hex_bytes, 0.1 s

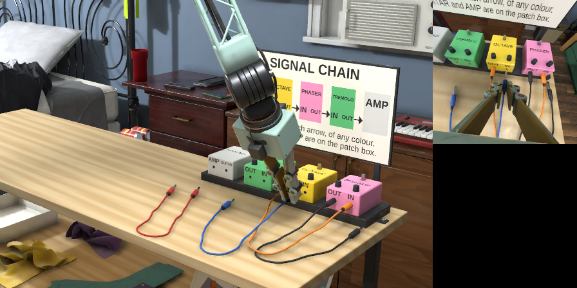R 182 570 1480, 33 86 39, 77 0 -64, 12. Camera 640, 0 29 96, 100 -1 0

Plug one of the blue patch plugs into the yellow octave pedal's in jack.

81380180B800800800FF5
